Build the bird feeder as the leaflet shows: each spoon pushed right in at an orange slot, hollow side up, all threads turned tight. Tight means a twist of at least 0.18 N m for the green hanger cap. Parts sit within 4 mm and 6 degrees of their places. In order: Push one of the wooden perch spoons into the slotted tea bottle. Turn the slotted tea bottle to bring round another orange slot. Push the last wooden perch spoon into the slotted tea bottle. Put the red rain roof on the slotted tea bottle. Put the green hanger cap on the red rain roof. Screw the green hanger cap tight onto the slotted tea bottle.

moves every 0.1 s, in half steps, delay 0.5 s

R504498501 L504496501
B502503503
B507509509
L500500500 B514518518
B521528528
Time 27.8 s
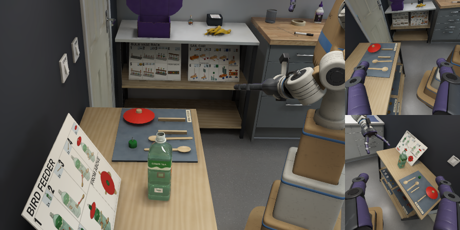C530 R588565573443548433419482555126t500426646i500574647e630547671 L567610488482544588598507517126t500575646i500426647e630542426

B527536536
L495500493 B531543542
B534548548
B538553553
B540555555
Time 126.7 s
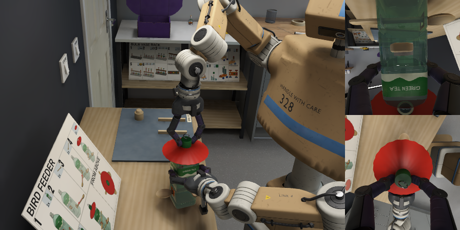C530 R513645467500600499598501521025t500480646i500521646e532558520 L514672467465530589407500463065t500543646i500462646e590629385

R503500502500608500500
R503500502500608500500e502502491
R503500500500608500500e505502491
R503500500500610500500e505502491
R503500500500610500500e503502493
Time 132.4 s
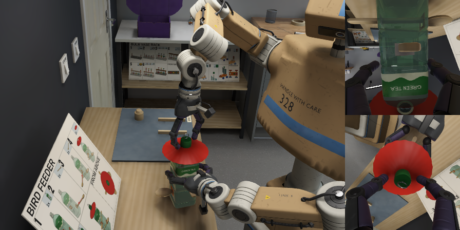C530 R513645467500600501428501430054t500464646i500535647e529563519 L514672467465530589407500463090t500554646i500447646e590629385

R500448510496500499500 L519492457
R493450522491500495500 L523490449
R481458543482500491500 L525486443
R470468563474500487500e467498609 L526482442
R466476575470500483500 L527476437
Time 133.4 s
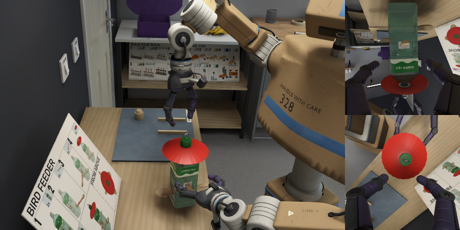C530 R507629479509598483428494431054t500465646i500535647e525558542 L522668447464531588407500462090t500554646i500447646e601625371

R499496507 L506496489
R502496501500500500500
hold
hold
hold
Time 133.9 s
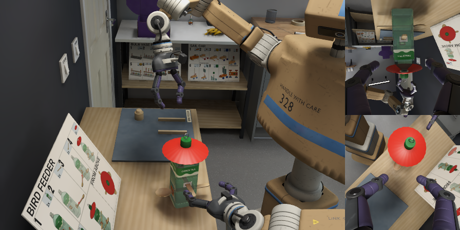C530 R500626492519591463427488433054t500465646i500535647e522564563 L526663435465531588407500463090t500554646i500447646e608620364

hold
hold
R504498498 L502496504
hold
L502498501
L503498500
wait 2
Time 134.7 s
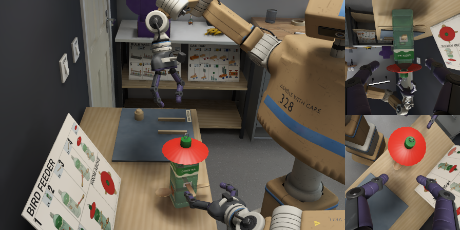C530 R500626492519591463427488433054t500465646i500535647e522564563 L527663434465531588407500463090t500554646i500447646e607620364

hold
hold
hold
hold
hold
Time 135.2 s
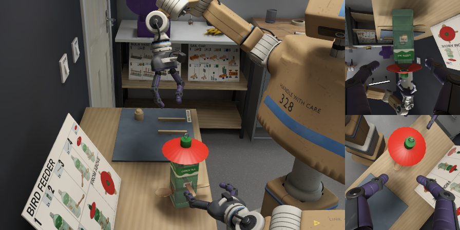C530 R500626492519591463427488433054t500465646i500535647e522564563 L526663435465531588407500463090t500554646i500447646e607620364

hold
hold
hold
hold
hold
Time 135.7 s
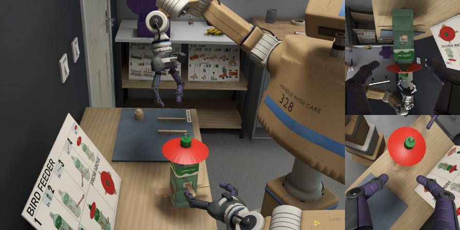C530 R500626492519591463427488433054t500465646i500535647e522564563 L526663435465531588407500463090t500554646i500447646e607620364

done
